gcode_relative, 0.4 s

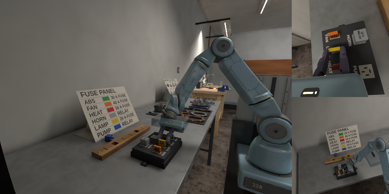R 336 -403 65, 78 -3 -63, -4 -100 0, 27. Base. Camera 842 -182 323, -85 -49 -16, -50 86 2

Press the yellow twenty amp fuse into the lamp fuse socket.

G91 G1 X0.3 Y-0.7 Z-4.5 A0.4 B-0.9 C0.3 S0.0
